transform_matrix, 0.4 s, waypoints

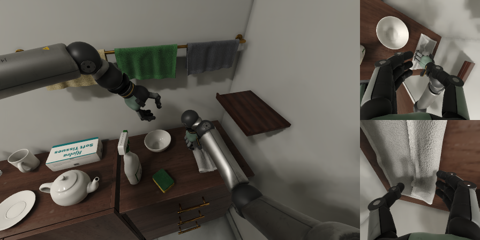R 641 -185 72, 20 -28 -94, -11 94 -31, 69, tips 0 -44 145, 23 43 147, 0 42 147, -23 43 147. L 639 29 320, 30 -47 -83, 32 -77 55, 30, tips 0 24 145, 23 -23 147, 0 -23 147, -23 -23 147. Base. Head -8 42. Camera 139 -11 706, 73 -10 -67, -14 -99 0
right matrix: -0.974 -0.108 0.198 0.641 -0.163 0.945 -0.284 -0.185 -0.156 -0.309 -0.938 0.072; gripper: 0.069; thumb: 0.000 -0.044 0.145; index: 0.023 0.043 0.147; middle: 0.000 0.042 0.147; ring: -0.023 0.043 0.147
left matrix: 0.901 0.317 0.298 0.639 0.428 -0.770 -0.474 0.029 0.079 0.554 -0.829 0.320; gripper: 0.030; thumb: 0.000 0.024 0.145; index: 0.023 -0.023 0.147; middle: 0.000 -0.023 0.147; ring: -0.023 -0.023 0.147
base: 0.000 0.000 0.000
head: -0.140 0.732

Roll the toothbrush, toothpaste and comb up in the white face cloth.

right matrix: -0.977 -0.114 0.179 0.640 -0.161 0.947 -0.277 -0.174 -0.138 -0.299 -0.944 0.053; middle: 0.000 0.043 0.147
left matrix: 0.900 0.317 0.298 0.639 0.428 -0.770 -0.474 0.029 0.079 0.554 -0.829 0.320; thumb: 0.000 0.025 0.145; middle: 0.000 -0.024 0.147; ring: -0.023 -0.024 0.146
